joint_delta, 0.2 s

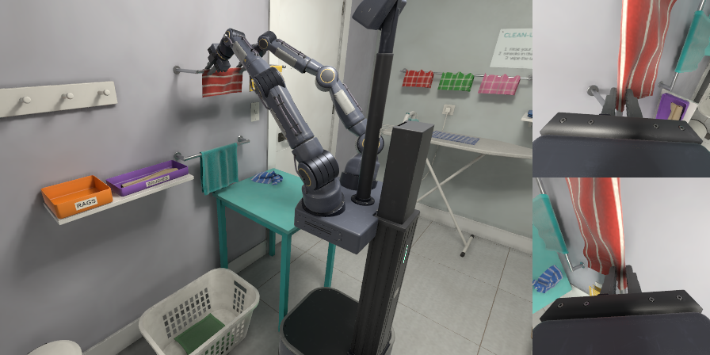R joints -29 47 6 23 -46 68 -67, 717 -65 692, 82 -2 -57, 57 -1 82, 16. L joints -19 41 14 29 -45 64 -74, 720 128 694, 82 -2 -57, -57 2 -82, 16. Torso joints 593. Base. Camera -431 1030 796, 61 -69 -40, -75 -67 1

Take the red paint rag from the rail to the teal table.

R497494499507499503503496 L497498499499500508499496 B500500500
